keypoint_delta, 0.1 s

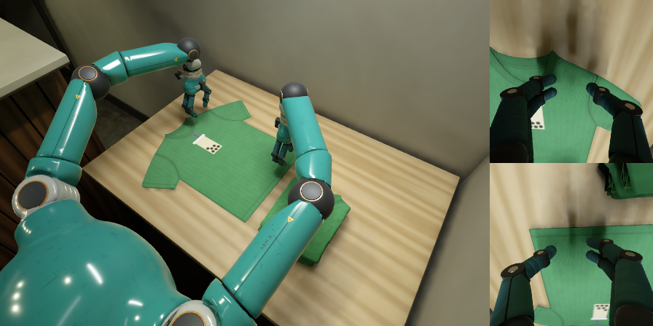R 118 728 617, 0 100 0, -59 1 -81, 45, tips 0 -32 146, 12 31 147, -12 31 147. L -183 727 845, 0 100 1, 60 0 80, 45, tips 0 32 145, 12 -30 146, -12 -30 146. Base. Camera 1578, -1 78 62, 100 2 0

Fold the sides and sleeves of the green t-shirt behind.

R501520500502500505497500497t500500500i500500500m500500500 L501520501502500503497500495t500500500i500500500m500500500 B500500500
